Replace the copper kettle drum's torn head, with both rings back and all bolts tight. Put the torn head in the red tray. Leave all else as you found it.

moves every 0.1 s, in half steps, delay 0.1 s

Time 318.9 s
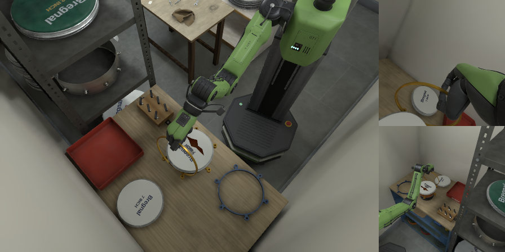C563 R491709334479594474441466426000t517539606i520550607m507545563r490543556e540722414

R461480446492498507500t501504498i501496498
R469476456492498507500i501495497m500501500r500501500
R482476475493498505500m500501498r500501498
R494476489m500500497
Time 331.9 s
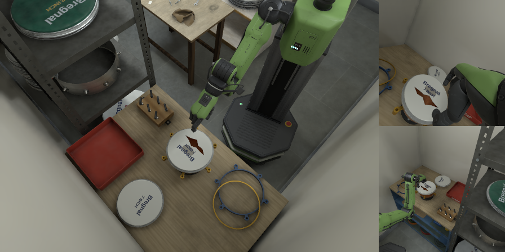C563 R514718363490599488437484424041t515508617i515585618m507544574r490540566e546737423

hold
hold
R494524500489500510500
R489548500477498519500
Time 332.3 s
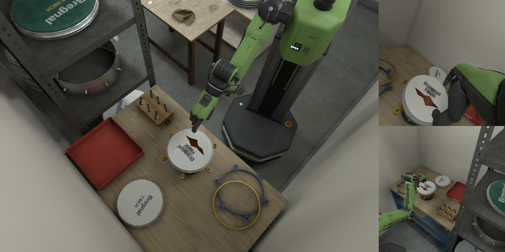C563 R514718363490599488437484424041t515508617i515585618m507544574r490540566e546737423

R493554505472496523500
R500546511470494524500
R510540516470494522500
R518538519472492521500
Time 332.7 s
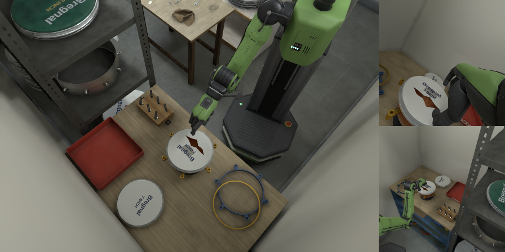C563 R512728363476592470443461428041t515508617i515585618m507544574r490540566e550750439

R516544513478492516500
R509554507486492509500
R502560499493494505500
R498556494
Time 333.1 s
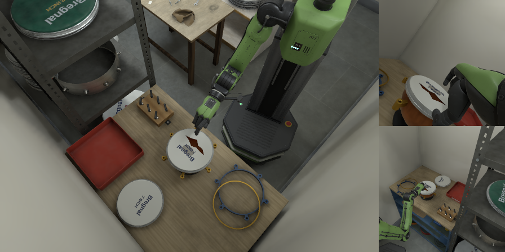C563 R515737365468583454453444432041t515508617i515585618m507544574r490540566e557760457

R494534489
R491512486
R490500484
R493498486
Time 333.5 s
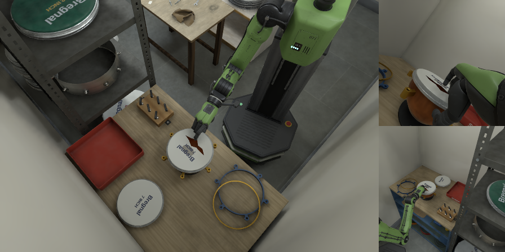C563 R513745363468582452454443432041t515508617i515585618m507544574r490540566e559761460

R495492493
R499486498
R500474500500502500500
R500466500
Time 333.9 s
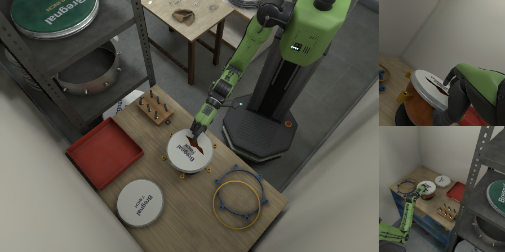C563 R512744361468582453454443432042t515508617i515585618m507544574r490540566e558760458

R499464498
R498468494500502500500
R493478486
R485492478
